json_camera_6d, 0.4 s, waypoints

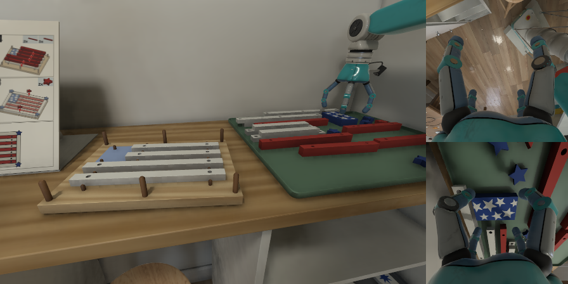R 415 -113 607, -1 91 42, -58 33 -74, 94, tips 0 -54 123, 54 0 123, 0 53 123, -54 0 123. L -353 16 -41, 0 91 41, 79 -25 56, 126, tips 0 73 123, 73 0 123, 0 -73 123, -73 0 123. Base. Head -38 24. Camera 201, 0 -91 -41
{"right": {"position": [0.415, -0.113, 0.607], "rotation": [0.812, 0.249, -0.528, -0.583, 0.332, -0.741], "gripper": 0.094, "thumb": [0.000, -0.054, 0.123], "index": [0.054, 0.000, 0.123], "middle": [0.000, 0.053, 0.123], "ring": [-0.054, 0.000, 0.123]}, "left": {"position": [-0.353, 0.016, -0.041], "rotation": [-0.615, -0.321, 0.720, 0.788, -0.251, 0.562], "gripper": 0.126, "thumb": [0.000, 0.073, 0.123], "index": [0.073, 0.000, 0.123], "middle": [0.000, -0.073, 0.123], "ring": [-0.073, 0.000, 0.123]}, "base": [0.000, 0.000, 0.000], "head": [-0.663, 0.420]}

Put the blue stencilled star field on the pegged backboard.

{"right": {"position": [0.419, -0.113, 0.608], "rotation": [0.814, 0.242, -0.528, -0.581, 0.340, -0.739], "gripper": 0.094, "thumb": [0.000, -0.054, 0.123], "index": [0.053, 0.000, 0.123], "middle": [0.000, 0.054, 0.123], "ring": [-0.054, 0.000, 0.123]}, "left": {"position": [-0.353, 0.016, -0.041], "rotation": [-0.615, -0.321, 0.720, 0.788, -0.251, 0.562], "gripper": 0.126, "thumb": [0.000, 0.073, 0.123], "index": [0.073, 0.000, 0.123], "middle": [0.000, -0.073, 0.123], "ring": [-0.073, 0.000, 0.123]}, "base": [0.000, 0.000, 0.000], "head": [-0.662, 0.420]}
